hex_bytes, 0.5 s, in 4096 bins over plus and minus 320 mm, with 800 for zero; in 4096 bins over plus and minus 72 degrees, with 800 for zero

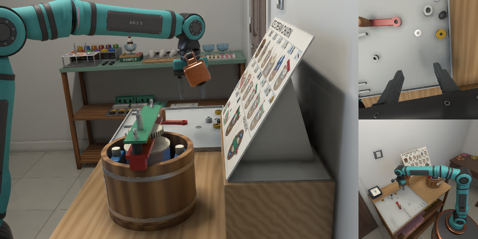R 21 340 1255, 0 100 1, 100 0 -3, 58. Camera 1284, -2 32 95, 100 7 0

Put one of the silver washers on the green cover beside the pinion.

900840A1F8097F57F6785
